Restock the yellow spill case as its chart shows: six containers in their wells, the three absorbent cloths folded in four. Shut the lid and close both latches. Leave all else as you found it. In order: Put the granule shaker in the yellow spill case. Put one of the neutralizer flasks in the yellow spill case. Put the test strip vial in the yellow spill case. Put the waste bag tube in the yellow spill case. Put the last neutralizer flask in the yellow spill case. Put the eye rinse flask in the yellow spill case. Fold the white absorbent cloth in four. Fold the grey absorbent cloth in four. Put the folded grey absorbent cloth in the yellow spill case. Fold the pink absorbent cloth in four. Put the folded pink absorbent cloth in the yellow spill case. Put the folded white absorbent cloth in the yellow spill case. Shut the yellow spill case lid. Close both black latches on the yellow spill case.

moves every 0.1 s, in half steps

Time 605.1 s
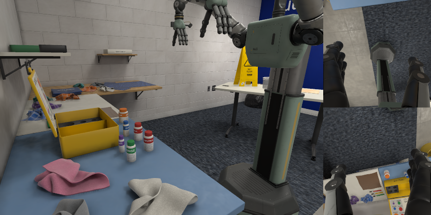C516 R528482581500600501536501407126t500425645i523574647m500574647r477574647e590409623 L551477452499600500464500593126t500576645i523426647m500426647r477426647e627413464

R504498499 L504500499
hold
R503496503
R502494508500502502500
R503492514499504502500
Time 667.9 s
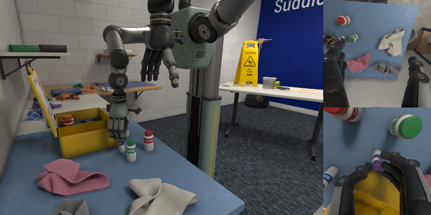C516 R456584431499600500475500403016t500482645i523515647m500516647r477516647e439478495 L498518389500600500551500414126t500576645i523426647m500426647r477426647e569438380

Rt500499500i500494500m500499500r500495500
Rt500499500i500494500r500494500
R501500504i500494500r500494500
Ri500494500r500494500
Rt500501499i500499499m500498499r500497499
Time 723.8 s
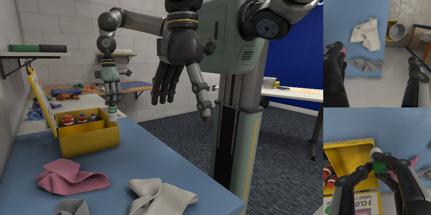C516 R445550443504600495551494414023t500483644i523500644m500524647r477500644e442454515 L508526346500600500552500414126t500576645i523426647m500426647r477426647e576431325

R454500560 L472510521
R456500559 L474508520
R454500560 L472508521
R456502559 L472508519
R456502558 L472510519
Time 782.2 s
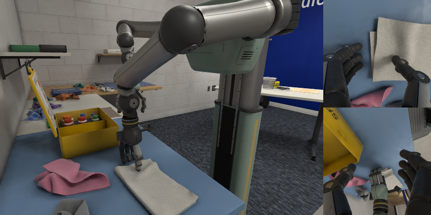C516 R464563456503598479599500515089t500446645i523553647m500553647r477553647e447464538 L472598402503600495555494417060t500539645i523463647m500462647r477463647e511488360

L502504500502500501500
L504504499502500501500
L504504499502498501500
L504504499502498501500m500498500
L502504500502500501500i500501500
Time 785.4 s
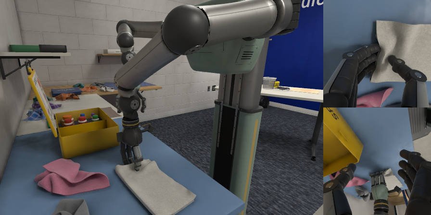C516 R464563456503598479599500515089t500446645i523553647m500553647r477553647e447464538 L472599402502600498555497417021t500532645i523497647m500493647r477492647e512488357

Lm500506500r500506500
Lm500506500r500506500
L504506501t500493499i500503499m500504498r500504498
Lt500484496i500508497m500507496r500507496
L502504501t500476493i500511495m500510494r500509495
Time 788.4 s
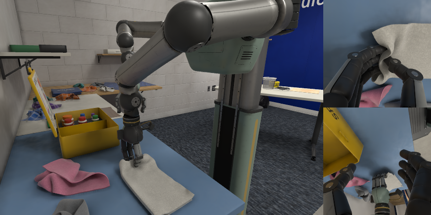C516 R464563456503598479599500515089t500446645i523553647m500553647r477553647e447464538 L473595402500600499555499417005t500522644i523506644m500500646r477507643e514487355

L508460492505500503500
L512460489
L513464485505498503500t500483494r500503499
L512466483505498503500
L514466482505498503500
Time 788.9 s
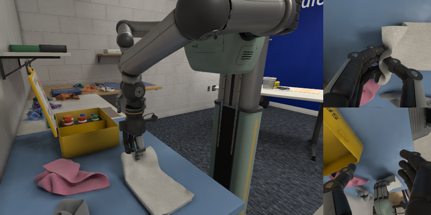C516 R464563456503598479599500515089t500446645i523553647m500553647r477553647e447464538 L475585398497600504556504417005t500522644i523506644m500499646r477507643e519481347

L515466484505498503500t500483493
L513472487
L510480489502500501500
hold
hold
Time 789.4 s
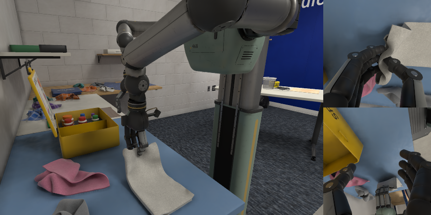C516 R464563456503598479599500515089t500446645i523553647m500553647r477553647e447464538 L477580396496600506557507418005t500521644i523506644m500499647r477507643e524478341

L502498500
hold
hold
hold
hold
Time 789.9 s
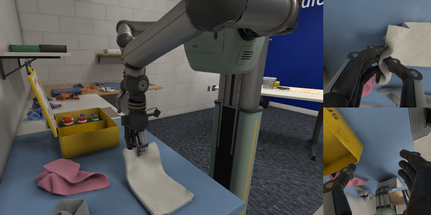C516 R464563456503598479599500515089t500446645i523553647m500553647r477553647e447464538 L477580396496600506557507418005t500521644i523506644m500499647r477507643e524478341

R503498495 L507498494502500501500e506494492
R506500492 L513494487505498503500
R509500488 L519490475507498504500
R510500481 L523488468510498506500
R509500477 L530488462510498508500
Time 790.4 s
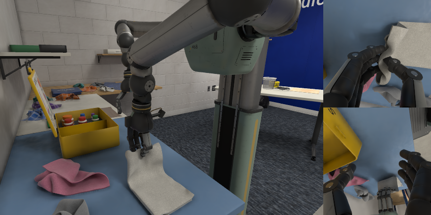C516 R465563453503598479599500515089t500446645i523553647m500553647r477553647e446465534 L481578390492599512557514419005t500521644i523506644m500499647r477507643e531476334

R511500477500500498500 L534490459512498509500
R511500477 L535492457512496509500
R511500477 L535496455512496509500
R511502477 L535502455515498511500e591504458
R511502477 L535508457517498510500
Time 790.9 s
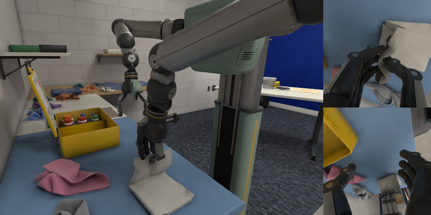C516 R467564447504598479599499515089t500446645i523553647m500553647r477553647e443465527 L490577378482595524557530424005t500521643i523506644m500499647r477507643e554477321

R511500475 L535512457515496511500
R511500477 L536516459515498511500
R511502477 L534518459515498513500
R511502477 L532520460515496513500
R511500477 L532524462515498511500
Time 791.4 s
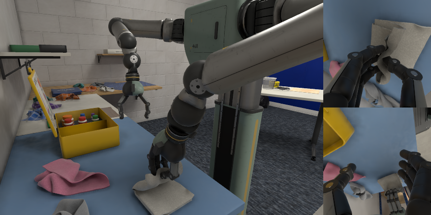C516 R470565440504598479599499515089t500446645i523553647m500553647r477553647e441465518 L498582367471589536555546431005t500520643i523506644m500498647r477507643e578481315

R509500477 L531528464512498509500
R509502477e496496466 L529532465510498508500
R510502479 L525532467510498508500t500485494
R508500482 L524530472508498508500
R508500484 L522526478508498506500
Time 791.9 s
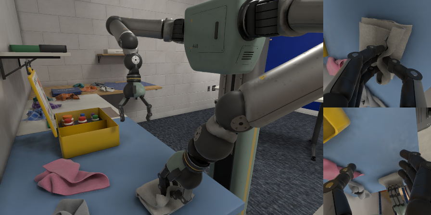C516 R472565434504598479599499515089t500446645i523553647m500553647r477553647e440465510 L505591358464582544552557436005t500520643i523506644m500498648r477507643e590485315

R507500488 L517520484505498505500
R504500493 L510512489503500503500
L505506495502500501500
hold
hold
hold
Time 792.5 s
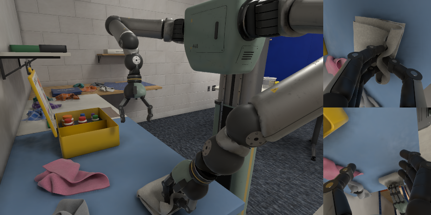C516 R473565432504598479599499515089t500446645i523553647m500553647r477553647e440465507 L507593355462580546551559438005t500520643i523506644m500497648r477507643e592486316

hold
hold
R499500504 L499498504e489496498
hold
hold
hold
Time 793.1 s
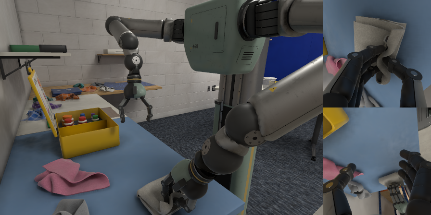C516 R472565432504598479599499515089t500446645i523553647m500553647r477553647e440465508 L506593356462581546551559438005t500520643i523506644m500497648r477507643e592486315

hold
Lt500487495i500502498m500511494r500500499
Lt500494498i500490501m500498497r500488502
Lt500502502i500482502m500486499r500480503
Lt500506503i500478502m500481500r500477503
Lt500508503i500481501m500482500r500481502
Lt500505501i500486501m500490500r500487501
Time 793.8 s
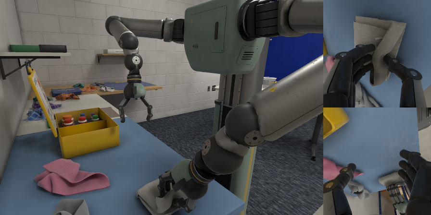C516 R472565432504598479599499515089t500446645i523553647m500553647r477553647e440465508 L506593356462581546551559438025t500523645i523484646m500480647r477484646e592486315

Lt500502500m500497499
Li500497500m500499500
Li500499500m500501500
hold
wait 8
L500500502495500497500
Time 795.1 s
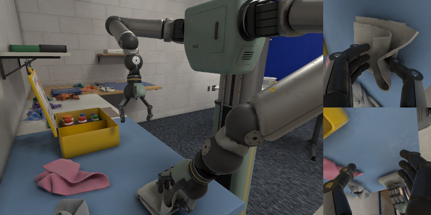C516 R472565432504598479599499515089t500446645i523553647m500553647r477553647e440465508 L506593356463581545552559438029t500524645i523477647m500477646r477477647e592486315

L500500502492500494500
L500498502488500493500
L501500504485500489500
L501500504482500484500
L500500502479500482500
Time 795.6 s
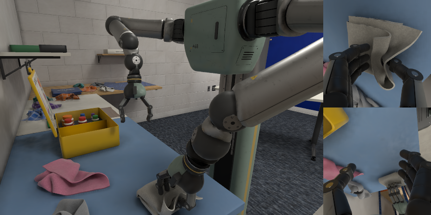C516 R472565432504598479599500515089t500446645i523553647m500553647r477553647e440465508 L506594356472590534557544431029t500525645i523477647m500478646r477477647e587485315

L500500502477500483500
L500500500477500483500
L503500497477502483500
L508500492480502484500
L517500484487500489500
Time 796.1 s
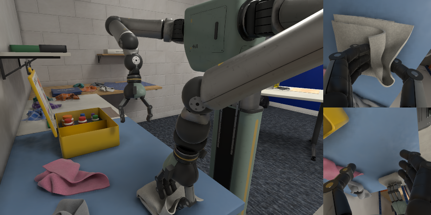C516 R472566432504598479599499515089t500446645i523553647m500553647r477553647e440465508 L508595354486598517562522424029t500525645i523477647m500478646r477477647e575483316

L525500474492500494500
L527498467e516486496
L527496467e522488497
L526496469498500499500
L524494470
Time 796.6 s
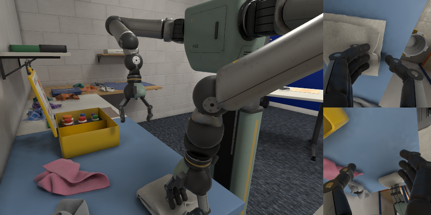C516 R472565432504598479599500515089t500446645i523553647m500553647r477553647e440465508 L515594345488598514562518424029t500525645i523477647m500478646r477477647e580481315

L515480476495502497500
L507466484495504495500
L498460492495506495500
L493458496493506497500
L491458498493506497500
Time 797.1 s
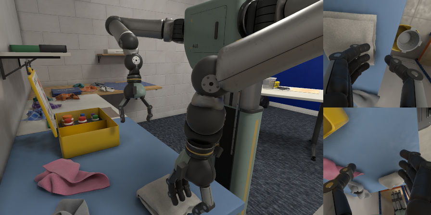C516 R472565432504598479599499515089t500446645i523553647m500553647r477553647e440465508 L515585341492599509559512421029t500525645i523477647m500478646r477477647e582477314

L491456498495506495500
L493456497495506495500
L493456497495506495500
L491458498493506496500e478474501
L491458498493506496500
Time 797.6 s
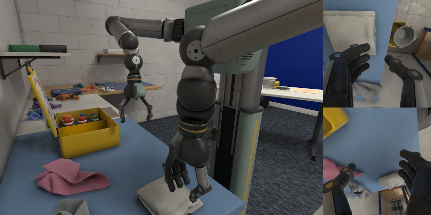C516 R472565432504598479599499515089t500446645i523553647m500553647r477553647e440465508 L513574340496600504555506417029t500525645i523477647m500478646r477477647e579471315

L493458497495506495500
L493458497495504495500
L493462497495504497500
L494468499495504497500
L496474499497504497500
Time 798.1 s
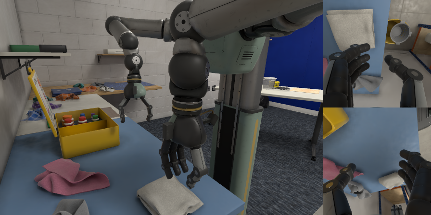C516 R472565432504598479599499515089t500446645i523553647m500553647r477553647e440465508 L511564339499600500552500414029t500525645i523477647m500478646r477477647e575466315

L498482500
L500490502498502500500
L500496502
L500498502500500500500
hold
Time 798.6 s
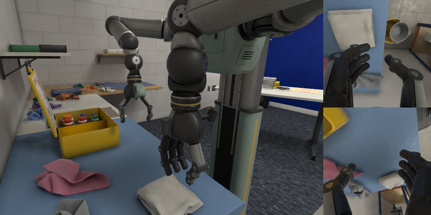C516 R472565432504598479599499515089t500446645i523553647m500553647r477553647e440465508 L510563339500600500551500414029t500525645i523477647m500478646r477477647e574465315

hold
L494498499t500502500i500498500m500498500r500498500
L485496497t500505500i500495500m500494500r500495500
L472494494t500508500i500491500m500491500r500492500
L461492493t500511500i500489500m500489500r500490500
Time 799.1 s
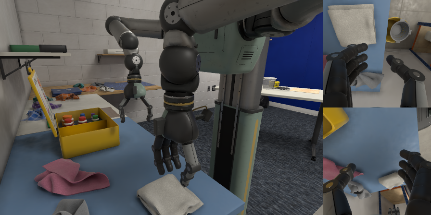C516 R472565432504598479599500515089t500446645i523553647m500553647r477553647e440465508 L506562337500600500551500414041t500530645i523471647m500471646r477471647e571465316

L453492491t500512500i500489500m500489500r500489500e453488511
L448490488t500512500i500489500m500489500r500488500e448480514
L443490487t500512500i500488500m500488500r500488500e446476517
L444490488t500513500i500488500m500488500r500488500e445482519
L444490488t500513500i500488500m500488500r500488500
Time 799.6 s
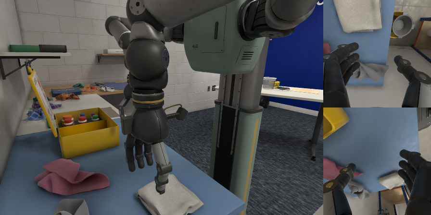C516 R472566432504598479599499515089t500446645i523553647m500553647r477553647e440465508 L491560334500600500551500414076t500547645i523453647m500453647r477454647e559460319

L446490488
L446490488
L448490488500500500500
L446490488
L443490487
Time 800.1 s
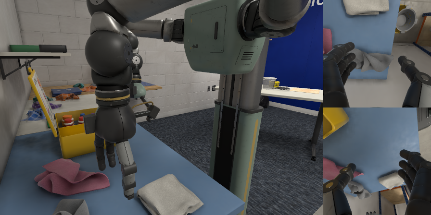C516 R472565432504598479599499515089t500446645i523553647m500553647r477553647e440465508 L475558330500600500551500414089t500554645i523448647m500448647r477448647e546460325

L444490488
L446490488
L452492489
L461492491
L470492493e462500529
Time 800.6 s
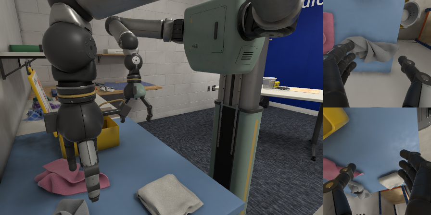C516 R472565432504598479599499515089t500446645i523553647m500553647r477553647e440465508 L462556327500600500551500414089t500554645i523448647m500447647r477447647e533461333

L481494496e472496523
L490496500e483500514
L500498500500498500500
hold
hold
hold
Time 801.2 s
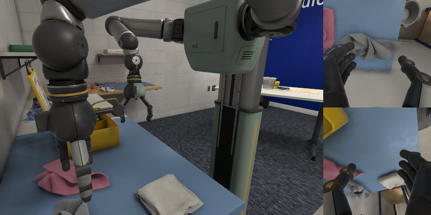C516 R472565432504598479599499515089t500446645i523553647m500553647r477553647e440465508 L460555326500600500551500414089t500554645i523448647m500447647r477447647e530460336

hold
hold
L504500501
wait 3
L504498499500506500500t500495500i500503500m500503500r500502500
L503500497498512500500t500492500i500507500m500507500r500506500
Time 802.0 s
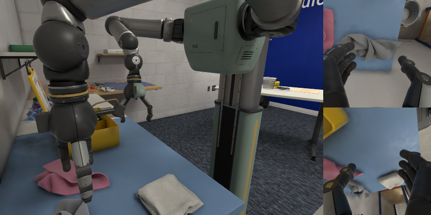C516 R472565432504598479599499515089t500446645i523553647m500553647r477553647e440465508 L460556326500600500550500413088t500553645i523448647m500448647r477448647e530460336

L505504495499518502500t500489500i500510500m500510500r500509500
L506506492499524502500t500491500i500511500m500511500r500511500
L508508490499528502500i500511500m500511500r500511500
L506510488497532503500t500495500i500510500m500510500r500511500
L507510488496534501500t500495500i500505500m500505500r500505500
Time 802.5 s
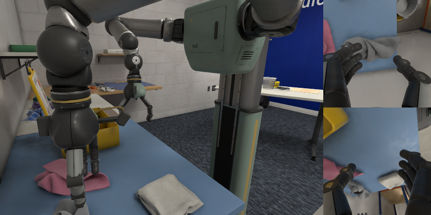C516 R472565432504598479599499515089t500446645i523553647m500553647r477553647e440465508 L461558323498600498528499404062t500542645i523463647m500463647r477462647e532460334

L507508488496534501500i500504500m500504500r500505500
L508510490499534502500t500495500
L506510490499536502500t500495500
L507508488497534503500t500497500i500502500m500502500
L506508488497534503500t500492498i500505499m500505499r500505499e508512492
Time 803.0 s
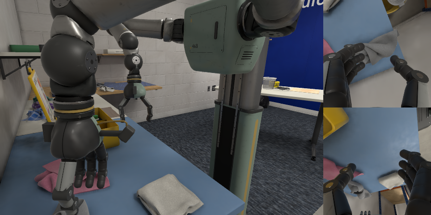C516 R472565432504598479599499515089t500446645i523553647m500553647r477553647e440465508 L462561320496600496496496400052t500536645i523467647m500467647r477467647e534459333

L507510488497534503500t500498500i500500499m500500499r500500499
L507510488499534502500i500499500m500499500r500499500
L507508488499534502500
L506508490497534503500t500501500e505514495
L506510490497534503500e505514495
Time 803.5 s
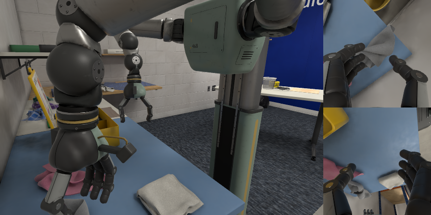C516 R472566432504598479599499515089t500446645i523553647m500553647r477553647e440465508 L463564316492600495464493407049t500534645i523467647m500467646r477467647e537461330

L508510490497534503500e507508494
L506508488497534503500e505514495
L506508490499534502500e505518495
L506510490499534502500e503510497
L506510490497534503500e503508497
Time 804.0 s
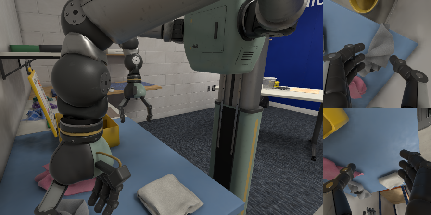C516 R472566432504598479599499515089t500446645i523553647m500553647r477553647e440465508 L464567313489599496437490423050t500535645i523467647m500467646r477467647e540464328

L504508493497534503500
L504508493497534503500
L506512490497534503500e503518497
L506518488499530502500
L508530482499518502500
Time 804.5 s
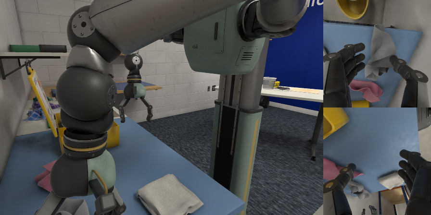C516 R472566433504598479599499515089t500446645i523553647m500553647r477553647e440465508 L465571310485599497416486447050t500535645i523467647m500467646r477467647e542467326

L507538478497506503500
L506544482497500503500
L503540487499500504500
L502530491
L503518495499500502500
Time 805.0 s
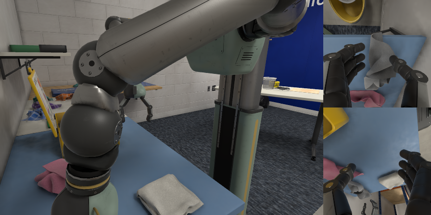C516 R472565432504598479599499515089t500446645i523553647m500553647r477553647e440465508 L466582305483598497415484450050t500535645i523467647m500467646r477467647e542473326

L502508500
hold
hold
hold
hold
L500506502500500498500
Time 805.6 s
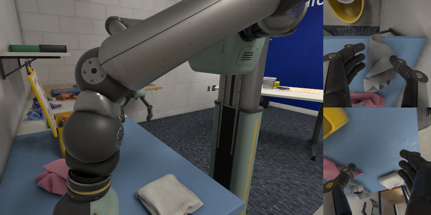C516 R472565432504598479599499515089t500446645i523553647m500553647r477553647e440465508 L466583305482598496415483450050t500535645i523467647m500467646r477467647e542474326

L500516502
L499530504499498496500e479534517
L499538504497498495500e472542521
L499542506496498493500
L499540506499500494500
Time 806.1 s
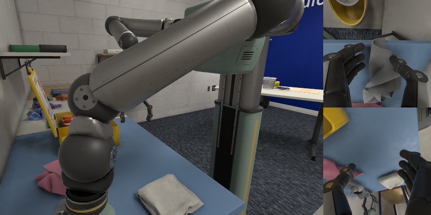C516 R472566432504598479599499515089t500446645i523553647m500553647r477553647e440465508 L465593305487599494415486449050t500535645i523467647m500467646r477467647e536481330

L499530506499500496500
L501520504497500497500
L500510502
hold
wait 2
L503498503
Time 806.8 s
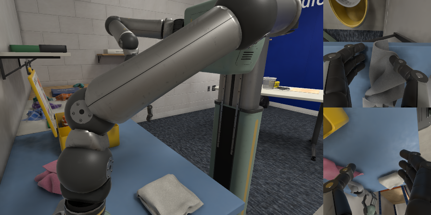C516 R472565432504598479599499515089t500446645i523553647m500553647r477553647e440465508 L465597305490599493415488450050t500535645i523467647m500467646r477467647e533485334

L503500503
L502502501
L500504502
L500504502
hold
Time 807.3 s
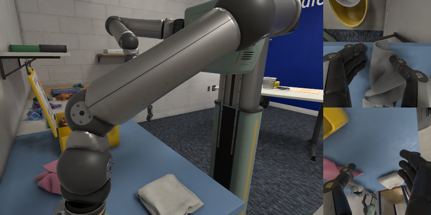C516 R472565433504598479599500515089t500446645i523553647m500553647r477553647e440465508 L465598306490599494414488450050t500535645i523467647m500467646r477467646e532486334

hold
hold
Lt500496500i500503500m500503500r500503500
Lt500495500i500505500m500505500r500505500
Lt500495500
Lt500495500i500505500m500505500r500505500
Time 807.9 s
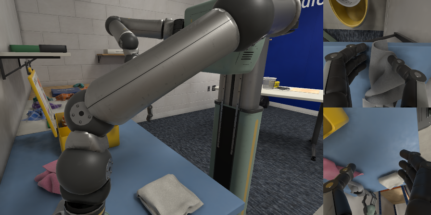C516 R472565432504598479599499515089t500446645i523553647m500553647r477553647e440465508 L465598306490599494414488450041t500531645i523471647m500471646r477471646e532486334

Lt500495500i500505500m500505500r500504500
Lt500495500i500505500m500505500r500504500
Lt500495500i500505500m500505500r500504500
Lt500495500i500505500m500504500r500504500
Lt500495500i500505500m500504500r500504500
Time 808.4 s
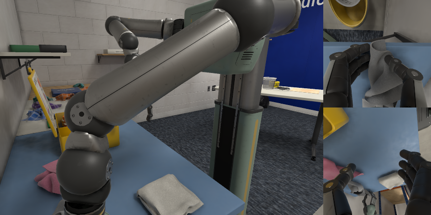C516 R472565432504598479599499515089t500446645i523553647m500553647r477553647e440465508 L465598306490599494414488450028t500524645i523479647m500478646r477476646e532486334

L502502501t500495500i500505500m500504500r500504501
Lt500495500i500505500m500504500r500504501
L502502501t500495500i500505500m500504500r500504501
Lt500495500i500505500m500504500r500504500
L502504500t500495500i500505500m500504500r500505500
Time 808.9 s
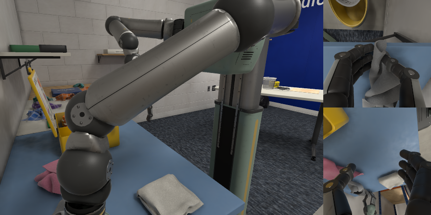C516 R472565432504598479599499515089t500446645i523553647m500553647r477553647e440465508 L465598306489599494414488450016t500517645i523486647m500484646r477481646e532487334

Lt500495500i500505500m500504500r500504500
Lt500495500i500505500m500504500r500504500
Lt500494500i500505500m500504500r500504501
Lt500494500i500505500m500505500
Lt500499499i500505500m500505500r500504500
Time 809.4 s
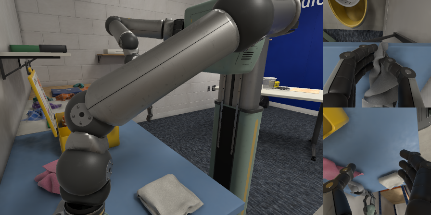C516 R472565433504598479599499515089t500446645i523553647m500553647r477553647e440465508 L464598305489599493415487450009t500513646i523493647m500487647r477487647e532487334

Li500506500m500506500r500506500
Li500506500m500507499
Lm500507499r500505499
Lm500507499r500506499
Lr500505500
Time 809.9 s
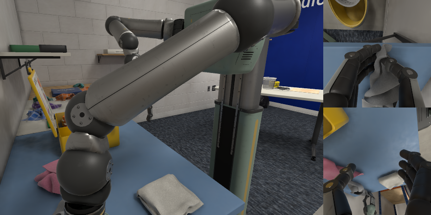C516 R472565433504598479599499515089t500446645i523553647m500553647r477553647e440465508 L465598305489599493415487450006t500515645i523499647m500492647r477494646e532487334

Lt500499499m500501499r500504500
Lr500505500
Lt500494498i500503499m500504499r500502499
Lt500487495i500507497m500509497r500505497
Lt500480491i500511495m500513495r500508495
